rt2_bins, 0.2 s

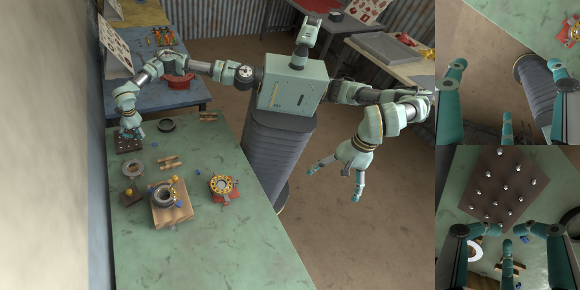R 290 -690 65, 0 1 -100, -55 83 1, 22, tips 0 -19 132, 16 9 132, -17 10 133. L 542 107 332, 0 0 -100, 0 -100 0, 142, tips 0 82 147, 71 -41 147, -71 -41 147. Base. Camera 1014 -247 928, -66 -4 -75, -15 99 7

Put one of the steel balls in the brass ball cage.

0 115 94 125 128 128 121 215 128 128 128 128 128 128 128 128 128 128 128 128 128 128 128 0 128 128 128 128 128 128 128 128 128 128 128 128
